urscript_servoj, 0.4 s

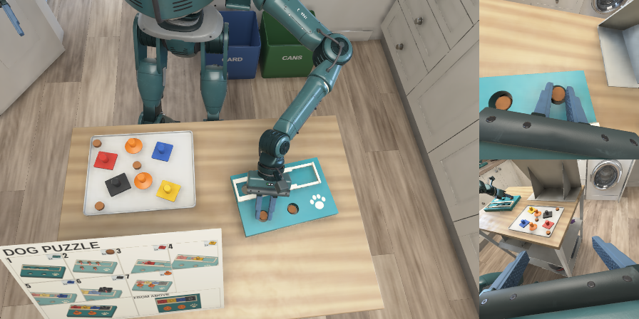R joints -32 42 74 131 -69 88 -31, 288 -392 243, 68 53 -51, 62 -79 0, 110. L joints 63 57 -76 89 -134 47 47, 623 341 47, 69 1 -73, 2 -100 1, 22. Torso joints 373. Base. Camera 833 237 876, -41 3 -91, -8 99 7
servoj([-0.5579, 0.7289, 1.2939, 2.2826, -1.2122, 1.5281, -0.5371]) # right
rq_move(0) # right
servoj([1.1036, 0.9931, -1.3249, 1.5564, -2.3453, 0.8176, 0.8183]) # left
rq_move(203) # left
set_torso([0.373])
set_base([0.000, 0.000, 0.0000])

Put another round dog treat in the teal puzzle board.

servoj([1.1036, 0.9931, -1.3247, 1.5570, -2.3454, 0.8185, 0.8186]) # left
rq_move(175) # left
set_base([0.000, 0.000, 0.0001])
